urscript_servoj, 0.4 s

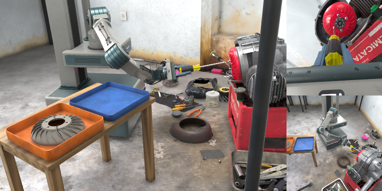R joints 60 105 40 120 -62 -81 -11, 556 5 369, 97 13 18, 22 -69 -69, 31. Torso joints 107. Base. Camera 746 -1589 952, -25 87 -42, 97 25 -6
servoj([1.0451, 1.8260, 0.6908, 2.0926, -1.0842, -1.4096, -0.1959])
rq_move(184)
set_torso([0.107])
set_base([0.000, 0.000, 0.0000])

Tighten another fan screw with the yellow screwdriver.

servoj([1.0884, 1.8578, 0.7180, 2.0932, -1.1170, -1.3599, 0.6750])
rq_move(206)
